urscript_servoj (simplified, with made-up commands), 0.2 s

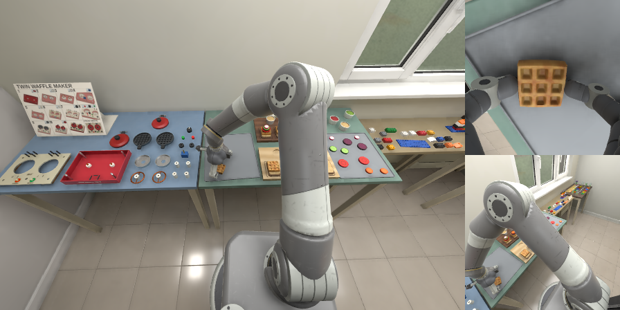R joints -3 40 32 110 -47 45 61, 514 249 18, 2 -1 -100, 96 -27 3, 51, tips 0 -40 164, 30 112 167, 0 35 164, -30 107 170. Torso joints 766. Base. Camera 15 160 778, 61 2 -79, 4 -100 0
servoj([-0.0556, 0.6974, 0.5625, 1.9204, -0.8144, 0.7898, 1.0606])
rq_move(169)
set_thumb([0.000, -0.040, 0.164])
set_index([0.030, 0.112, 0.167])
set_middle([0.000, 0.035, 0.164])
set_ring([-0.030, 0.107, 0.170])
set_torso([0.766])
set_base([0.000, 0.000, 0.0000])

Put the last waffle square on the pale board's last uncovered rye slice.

rq_move(194)
set_thumb([0.000, -0.038, 0.164])
set_index([0.030, 0.106, 0.170])
set_middle([0.000, 0.032, 0.162])
set_ring([-0.030, 0.103, 0.172])
set_base([0.000, 0.000, 0.0002])
